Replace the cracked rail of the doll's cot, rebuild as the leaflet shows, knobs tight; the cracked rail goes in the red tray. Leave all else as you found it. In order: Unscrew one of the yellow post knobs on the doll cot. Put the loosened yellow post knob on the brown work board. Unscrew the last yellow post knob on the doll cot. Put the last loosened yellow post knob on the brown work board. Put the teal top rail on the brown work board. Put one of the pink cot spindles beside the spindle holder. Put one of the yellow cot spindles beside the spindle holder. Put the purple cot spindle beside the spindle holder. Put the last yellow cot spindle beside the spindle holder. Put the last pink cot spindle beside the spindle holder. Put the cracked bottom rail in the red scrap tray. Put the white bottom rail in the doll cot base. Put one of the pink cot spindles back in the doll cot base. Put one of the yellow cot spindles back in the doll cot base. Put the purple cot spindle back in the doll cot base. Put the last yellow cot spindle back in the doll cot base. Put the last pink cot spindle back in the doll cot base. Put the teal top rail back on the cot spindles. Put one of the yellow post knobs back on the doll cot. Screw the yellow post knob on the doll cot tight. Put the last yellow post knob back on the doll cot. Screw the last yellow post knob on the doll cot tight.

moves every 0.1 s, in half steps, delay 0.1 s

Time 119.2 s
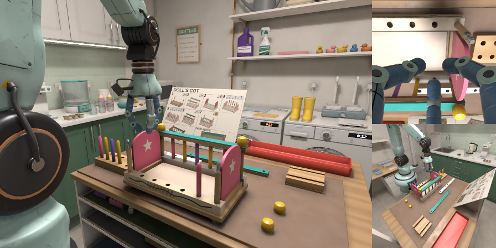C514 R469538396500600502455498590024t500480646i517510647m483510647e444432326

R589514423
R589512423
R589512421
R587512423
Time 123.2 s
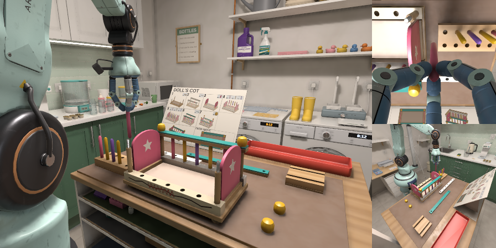C514 R448529417501600499456501590007t500488646i510506647m489506646e444434336

R474598521
R487580511
R496554502
R500524498
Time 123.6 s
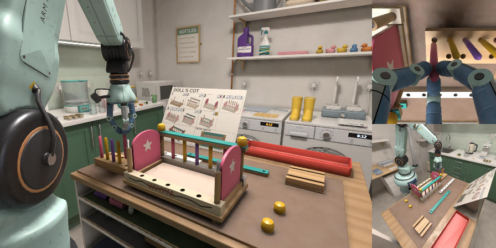C514 R443548421500600499455501590007t500488646i510506647m489506646e443438348

hold
R500500500
hold
R500506502
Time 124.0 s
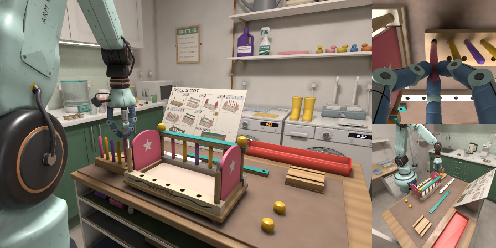C514 R443549421500600499456501590007t500488646i510506647m489506646e443438350

R500516502
R500524502
R500528502
R498532500
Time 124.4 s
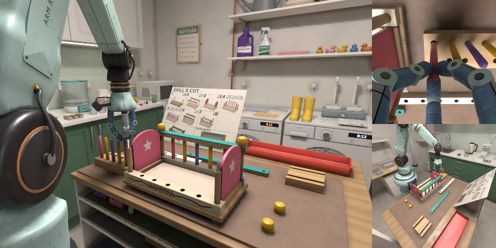C514 R443553421500600499456501590007t500488646i510506647m489506646e443439351

R500532500
R500524500
R500512500
hold
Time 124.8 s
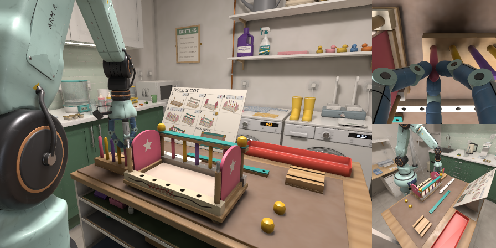C514 R443559421500600499456501590007t500488646i510506647m489506646e443441355

hold
Rt500504498i493497497m506497497
Rt500501499i498499499m502499499
Rt500499500i501500500m499501500
Rt500497500i503502500m497502500
Rt500495500i504503500m496502500
R500500500
Ri503502500
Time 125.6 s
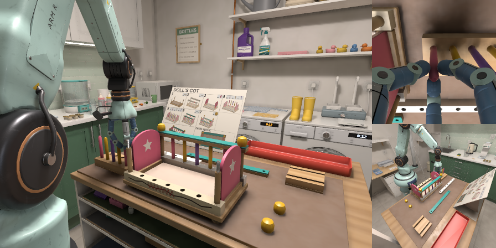C514 R443559421500600499456501590014t500485646i513507647m487507646e443441355

Rm499501500
R500494500t500499500m499501500
R500468500
R502436498500504500500t500494501i505503500m495503500
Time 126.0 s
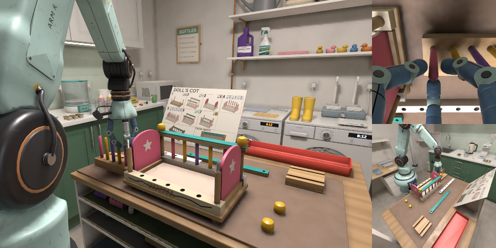C514 R443558421500600499456501590020t500482646i515509647m485509646e443441355

R518414484500514500500t500482501i516509500m485509500
R536412466500528500500t500482500m485509500
R558434446500540500500
R576462430498550500500
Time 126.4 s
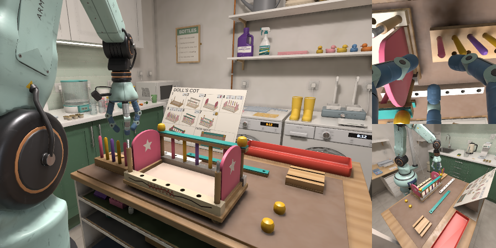C514 R447542418500600500465500594047t500467647i527516647m473515647e444436343

R585488423498552500500t500499500
R585508423498552500500
R579536426498554500500
R572562433498558500500
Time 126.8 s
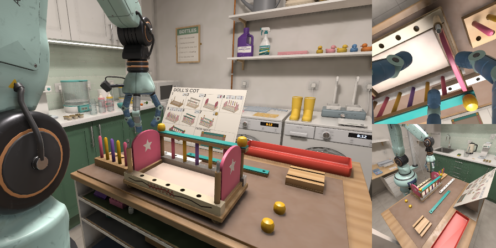C514 R464538402499600500503500600057t500463647i531518647m468518647e445432329

R567576439498556498500
R563578443498552498500
R552568451498544498500
R538548464500532498500
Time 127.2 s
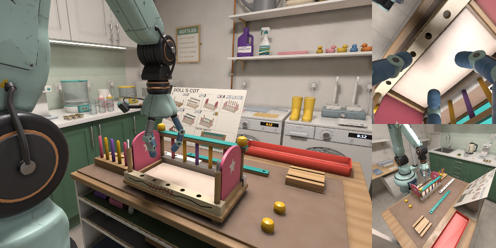C514 R478553388499600500543501590057t500463647i531518647m468518647e448433331

R520528480500516498500
hold
hold
R500500500
